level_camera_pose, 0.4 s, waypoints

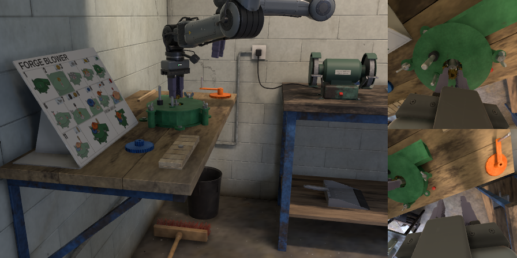R 93 146 1522, -11 99 5, 39 0 92, 40. L -66 271 1338, 0 100 0, 75 0 67, 21. Base. Camera 1217, 0 29 96, 100 0 0
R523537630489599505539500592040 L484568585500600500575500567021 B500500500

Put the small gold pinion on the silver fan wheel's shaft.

L484570585499600500575501567000
